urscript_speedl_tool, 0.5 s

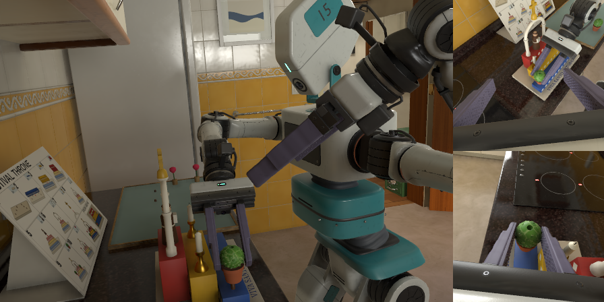R -16 339 609, 9 60 -80, -99 0 -11, 45. L 68 139 520, -65 64 41, 54 0 84, 128. Base. Camera 450, -2 22 98, 100 8 0

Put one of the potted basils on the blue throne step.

speedl(in_tool([-0.006, 0.001, 0.006, 0.00, 0.00, 0.00]), a=5) # right
rq_move(167) # right
speedl(in_tool([0.000, 0.000, 0.000, 0.00, 0.00, 0.00]), a=5) # left
rq_move(0) # left
set_base([0.000, 0.000, 0.000])
